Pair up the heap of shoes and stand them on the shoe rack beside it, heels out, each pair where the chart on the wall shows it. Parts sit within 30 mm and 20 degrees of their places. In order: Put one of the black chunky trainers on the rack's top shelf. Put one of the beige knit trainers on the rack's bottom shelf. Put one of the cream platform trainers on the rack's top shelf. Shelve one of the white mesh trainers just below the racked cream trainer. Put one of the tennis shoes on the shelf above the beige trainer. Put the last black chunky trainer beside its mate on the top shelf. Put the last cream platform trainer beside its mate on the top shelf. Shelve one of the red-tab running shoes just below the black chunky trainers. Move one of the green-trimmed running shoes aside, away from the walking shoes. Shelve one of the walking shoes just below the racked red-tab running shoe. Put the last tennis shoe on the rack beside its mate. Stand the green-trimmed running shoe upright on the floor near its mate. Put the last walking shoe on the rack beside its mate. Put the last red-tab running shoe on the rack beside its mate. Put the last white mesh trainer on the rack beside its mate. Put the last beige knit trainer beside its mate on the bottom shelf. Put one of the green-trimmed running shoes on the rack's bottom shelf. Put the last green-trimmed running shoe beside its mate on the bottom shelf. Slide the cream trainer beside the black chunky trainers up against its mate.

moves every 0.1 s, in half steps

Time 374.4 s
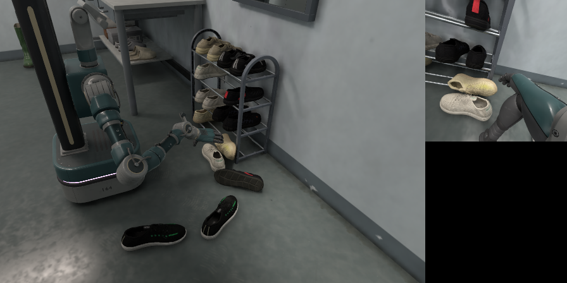C535 R498708552509589544595479524096t515478617i521616618m504617619r488617616l472614595e429675453

B513453517
B511459515
B509467512
B507474509
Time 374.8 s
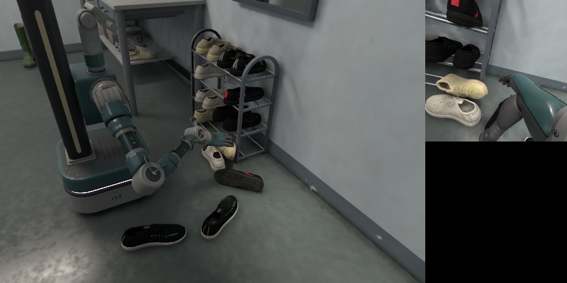C535 R510708544507589545594479528096t515478617i521616618m504617619r488617616l472614595e445675442

B505483506
B503492503
hold
hold
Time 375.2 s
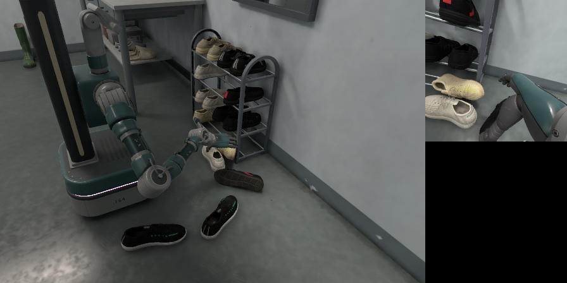C535 R513708542507589545593479529096t515478617i521616618m504617619r488617616l472614595e449675440

hold
hold
R521482504487480500500
R543464506474460500500
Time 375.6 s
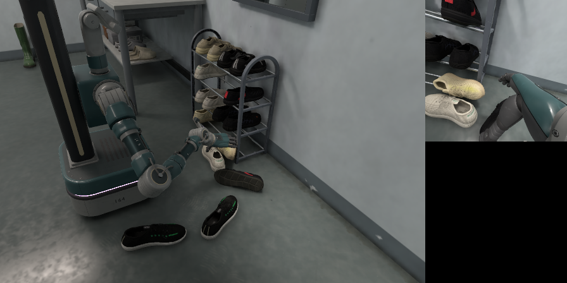C535 R514708543504591542592480534096t515478617i521616618m504617619r488617616l472614595e452673440

R564462502470452498500
R568480502470452498500
R572500503469450500500
R571518505469450500500
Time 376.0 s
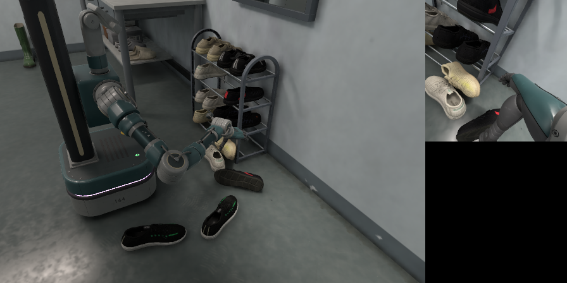C535 R528704542493598520574491567096t515478617i521616618m504617619r488617616l472614595e467663448

R565540501470450498500
R558560499470450498500
R544578498473454499500
R530588496475458497500
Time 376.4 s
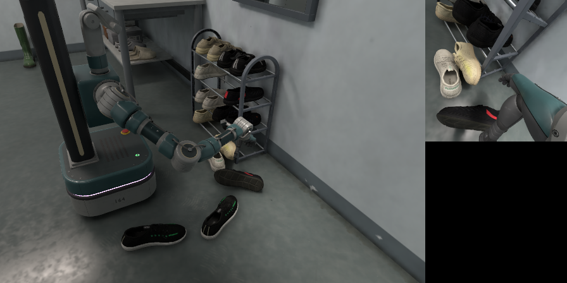C535 R540716541490599497546508588096t515478617i521616618m504617619r488617616l472614595e476665466

R515586493477466498500
R505572496483474498500
R500542497490486498500
hold
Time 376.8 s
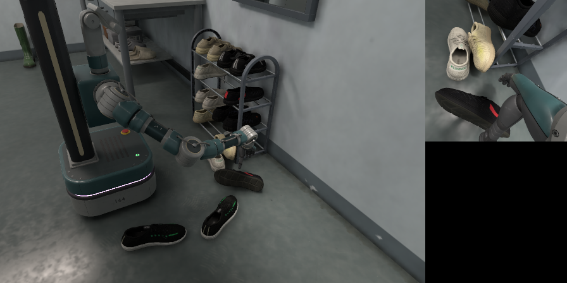C535 R543731540492598483529519594096t515478617i521616618m504617619r488617616l472614595e478668476

hold
hold
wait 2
R499498498
R499500498
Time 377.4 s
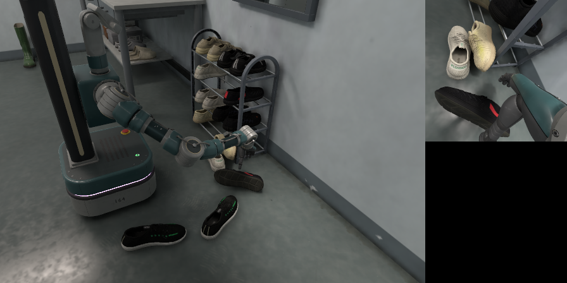C535 R543731539493598483529519594096t515478617i521616618m504617619r488617616l472614595e478668475

hold
hold
hold
R499528496491500502500
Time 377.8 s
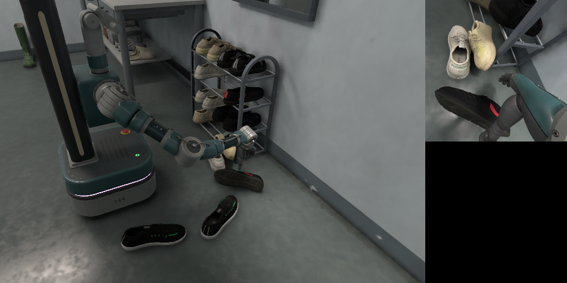C535 R543731539493598482529519594096t515478617i521616618m504617619r488617616l472614595e478668475

R498556491485500504500
R498564491485500504500
R498550491490500500500
R498538491494500499500
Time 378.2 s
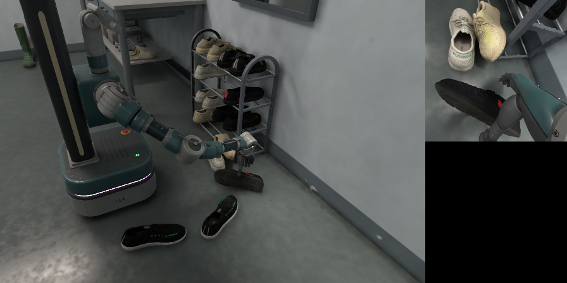C535 R542744537490596473528528592096t515478617i521616618m504617619r488617616l472614595e478671482

R497532493497500500500
R497526493
R496524495
R498522494
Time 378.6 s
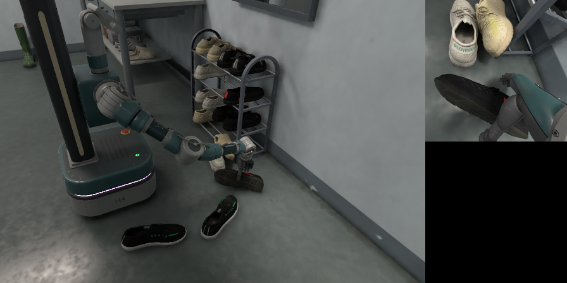C535 R542750535490596473529529591096t515478617i521616618m504617619r488617616l472614595e477673484

R498524494
R497524493
R495522494
R497512497
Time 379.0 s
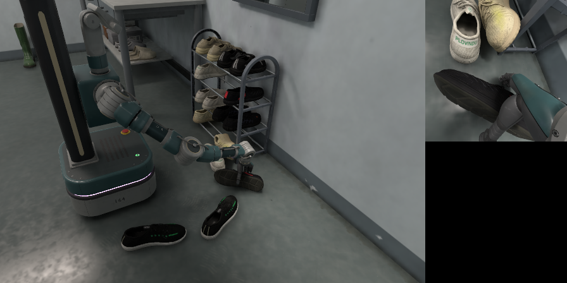C535 R541755534490596473529529591096t515477617i521616618m504617619r488617616l472614595e476675485

hold
R499500498
hold
Rt494496499i501493505m500491506r500491506l498496503
Ri501483506m500484504r500482505l499490507
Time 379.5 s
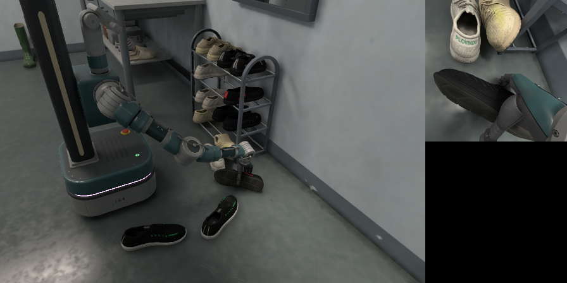C535 R541755534490596473529529591096t512476618i521612621m504612623r488612619l471611598e476675485

Rt495495497i501482506m500482503r499482505l498486509
Rt498495496i500481504m500481501r499481503l497484508
Rt499501501i500481502m500485502r500482501l499484507
Rt500512506i500481501m500486501r500482500l501485505
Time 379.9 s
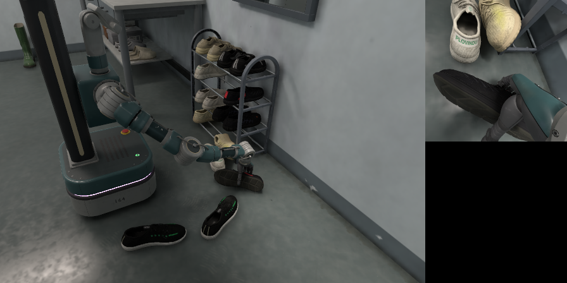C535 R541755534490596473529529591096t510477618i522588626m504592625r486590623l469591608e476675485

Ri499481499m500485500r501482499l503488503
Ri499482499m500484499r501482498l502493501
Ri499482499m500483498r502482498l501496500
Ri500482499m500482497l501496500
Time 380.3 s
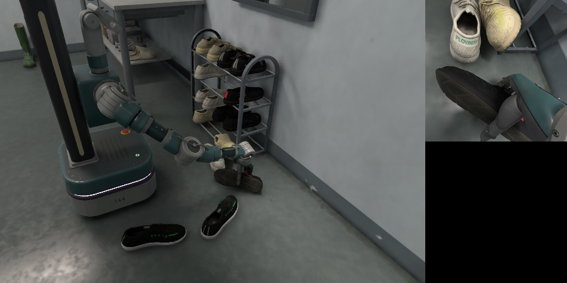C535 R541755534490596473529529591091t513481620i521585626m503589626r486585623l471581610e476675485

Rt496502501m501483497l501496499
Rl501496499
hold
R500494500
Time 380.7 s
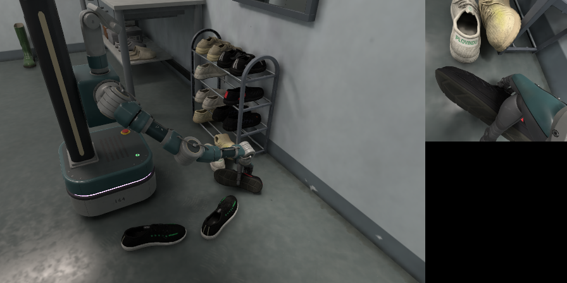C535 R541755534490596473529529591096t512474617i522584627m503588626r486584623l473576609e476675485

R500472500
R500446500
R501426502
R501418502
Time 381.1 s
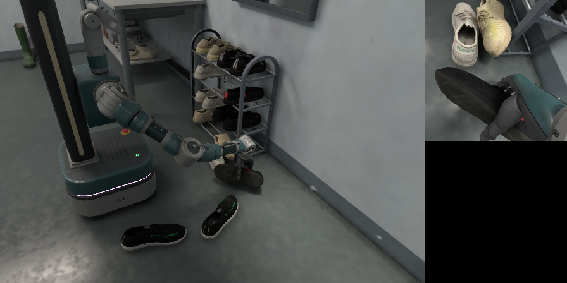C535 R541744534490596473529529591091t513480620i522584627m503588626r486585623l473576609e477672480

R503410500
R503412500e513466474
R500442500
R500476500
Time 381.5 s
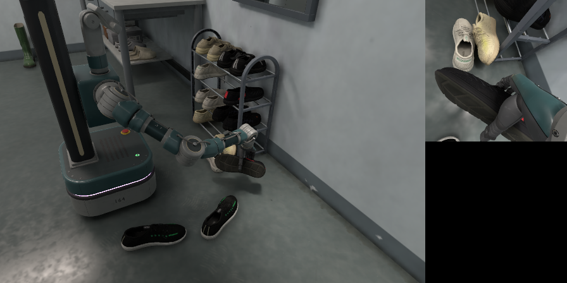C535 R541730534490596473529529591091t513480620i522584627m503588626r486585623l473576609e479666475

hold
hold
R499486496492514483500
R497478490485530466500
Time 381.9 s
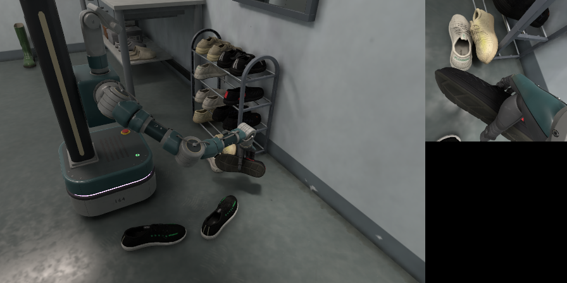C535 R542728533495595469537530588091t513480620i522584627m503588626r486585623l473576609e479666473

R486478483489534458500
R477488478496532454500
R465496469508530452500
R454504465518526452500
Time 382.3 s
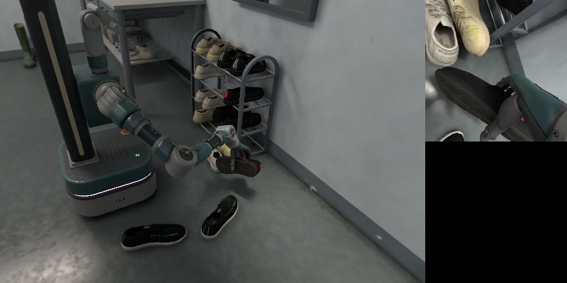C535 R537727528519593468564513576091t513480620i522584627m503588626r486585623l473576609e472666458

R442510457529520456500
R435514455539514463500
R431514453548512479500
R438512458549508494500
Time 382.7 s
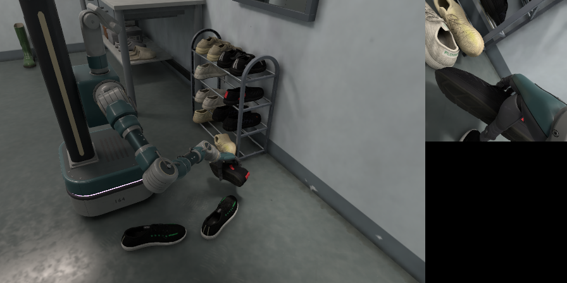C535 R524730520537592493571477567091t514480620i522584627m503588626r486585623l473576609e456666438

R461506475531504500500
R485504491511502501500
hold
hold
hold
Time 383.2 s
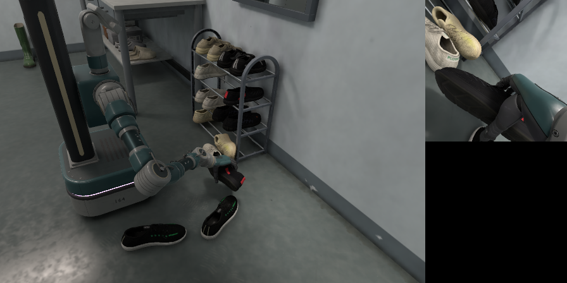C535 R521731518537593501571471564091t514480620i522584627m503588626r486585623l473576609e450664433

hold
B499502500
B497508500
R499496498 B494517500
B490527501
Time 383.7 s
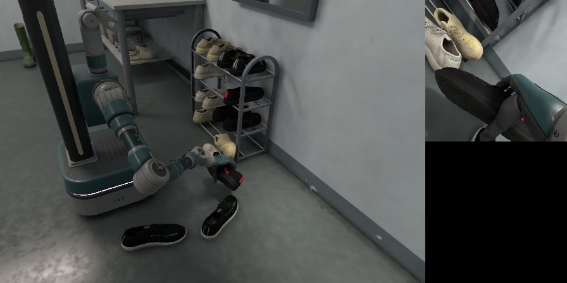C535 R518731520537593501571471564091t514480620i522584627m503588626r486585623l473576609e448664435

B486535501
B483543501
B481549501
B479555501
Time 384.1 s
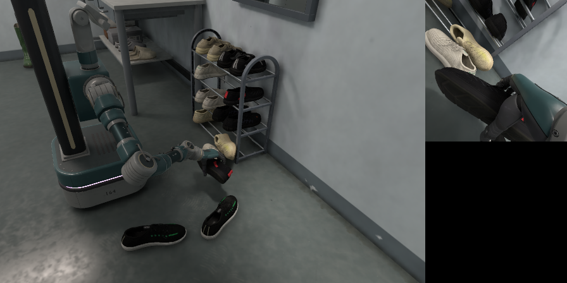C535 R504731532537593501571471564091t514480620i522584627m503588626r486585623l473576609e434664447

B477559502
B475563502
B474565502
B474567501
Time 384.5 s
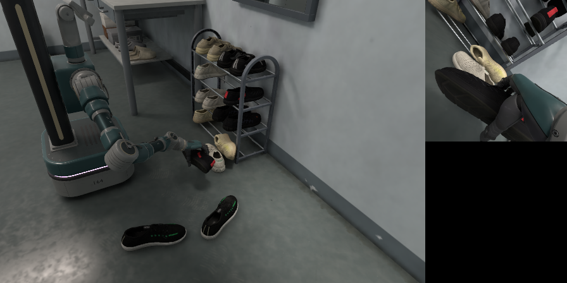C535 R483731551537593501571471564091t514480620i522584627m503588626r486585623l473576609e413664465

B475566501
B475565502
B476562502
B477558502
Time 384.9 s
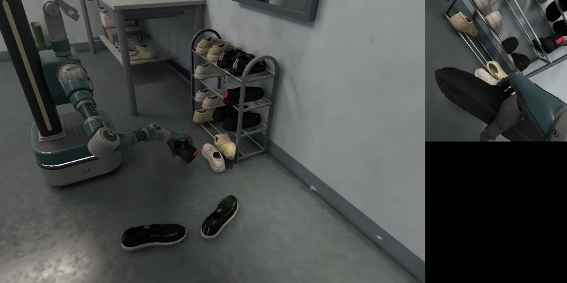C535 R460731571537593501570471565091t514480620i522584627m503588626r486585623l473576609e391664485

B480553501
B482547501
B485540501
B487532501
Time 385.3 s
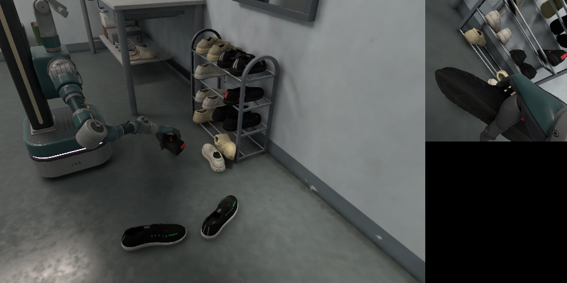C535 R444731586537593501570471565091t514480620i522584627m503588626r486585623l473576609e374664499

B491523500
B494515500
hold
hold
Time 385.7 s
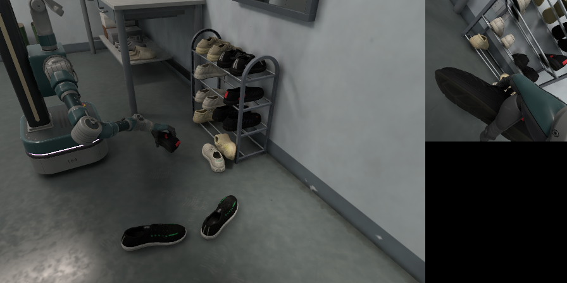C535 R438731591537593501570471565091t514480620i522584627m503588626r486585623l473576609e369664504

hold
hold
hold
hold
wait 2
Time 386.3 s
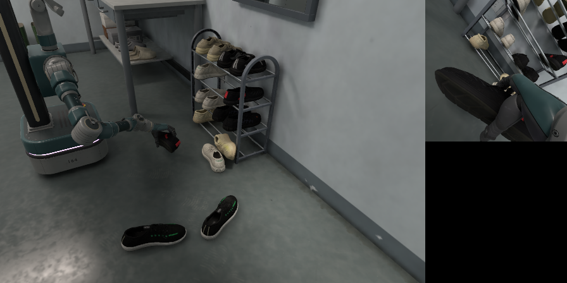C535 R438731590537593501570471565091t514480620i522584627m503588626r486585623l473576609e369664504

Re490512500
Re483520501
R490494498501496504500e482510494
R471474495506484511500
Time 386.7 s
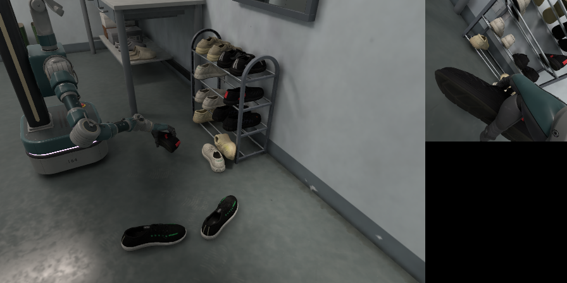C535 R437730590536593502570472566091t514480620i522584627m503588626r486585623l473576609e366666504

R451456493514472520500
R437446492520462525500
R433444490529458526500
R437444486539462520500
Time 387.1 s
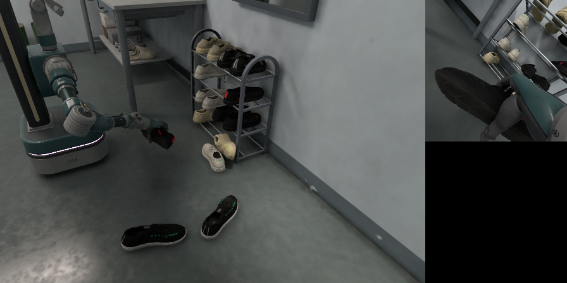C535 R424721590518596522556471578091t514480620i522584627m503588626r486585623l473576609e369644496

R448450483547468516500
R458464483549480509500
R476468483548492502500
R492480483547506495500
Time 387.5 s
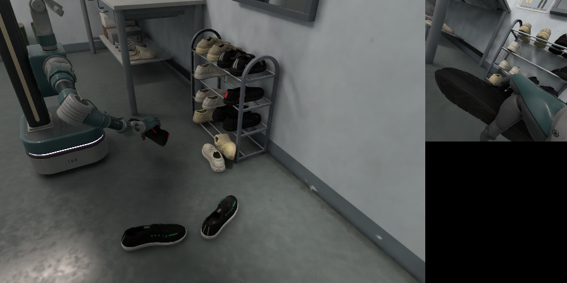C535 R416712589507583555546448572091t513480620i522584627m503588626r486585623l473576609e368633493

R504490486548518489500
R518504488543532483500e473570496
R534512488533544481500
R544522490522552482500
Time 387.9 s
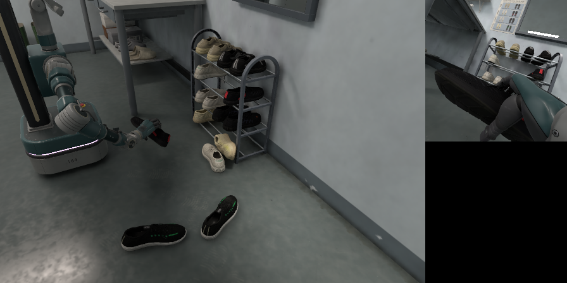C535 R420711587525563573549427546091t513480620i522584627m503588626r486585623l473576609e363645493

R548532489510558484500
R552538494499558486500
R556542496490558488500
R558544499484558490500e443622557
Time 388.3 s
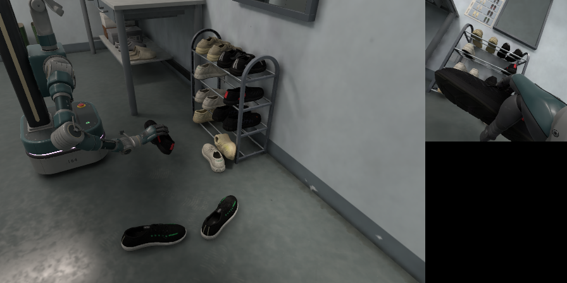C535 R434719583563554555554418518091t513480620i522584627m503588626r486585623l473576609e350669497

R560546501481558492500e455618572
R561546505475556495500e470608586
R559546506470552498500
R548548508474542500500
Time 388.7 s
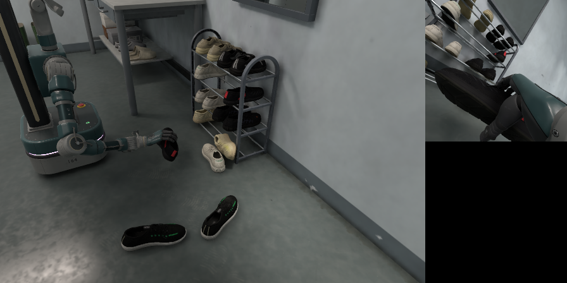C535 R447730581580558516557418509091t513480620i522584627m503588626r486585623l473576609e343691514

R532552508482528499500
R518554506490514500500
R507550505496506501500
R503544503
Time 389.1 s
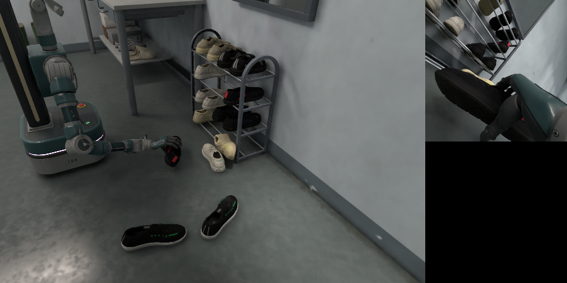C535 R452742581581559500559419508091t513480620i522584627m503588626r486585623l473576609e344699526

R500538503
R498524501
R500508500
hold
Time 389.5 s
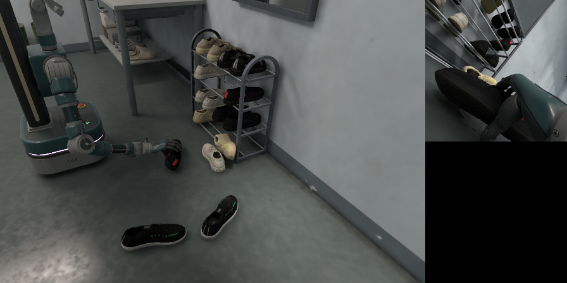C535 R452747582581559499559419508090t513480620i522584627m503588626r486585623l473576609e345701529

hold
Rt500501500i500509500m500509500r500509500l501506500
Ri500511499m500519499r499516499l502509499
Ri502519497m500519498r498519498l501516497
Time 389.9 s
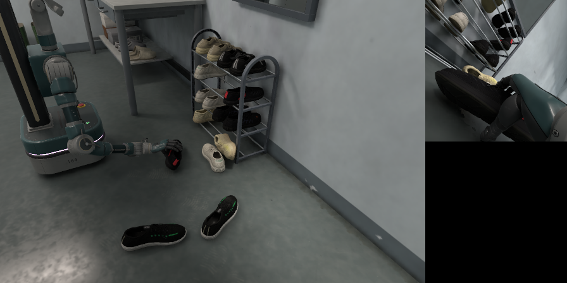C535 R452747582580559499559420508095t513481620i522589627m503593626r486590623l473580609e345701529

Ri502518495m500519496r498518496l498516496
Ri502518494m500518495r498518494l497515495
R500502500i501517492m500512497r499514495l496514494
Ri501512495m500508499r499509497l496514492
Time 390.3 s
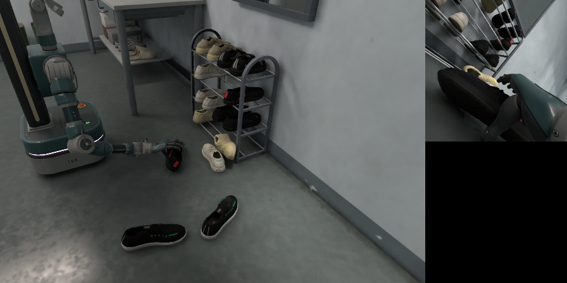C535 R452747581581559499559420508096t513481620i524612621m503619622r483614618l471599604e345701529

Rm500505500r500506498l496512492
Ri500504498m500505499r500505498l497508494
Ri500504497m500506498r500505498l499504497
hold
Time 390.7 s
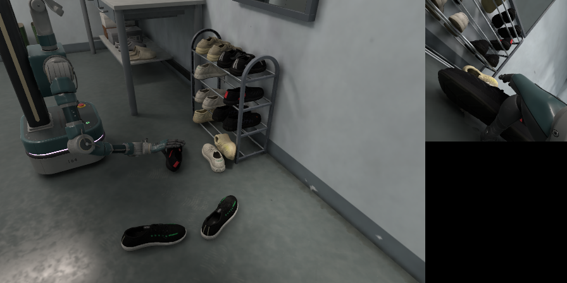C535 R452747582580559499559420508096t513482620i524623616m503628620r483624615l467614595e345701529

Rt501499500
hold
R499500498
R483498498
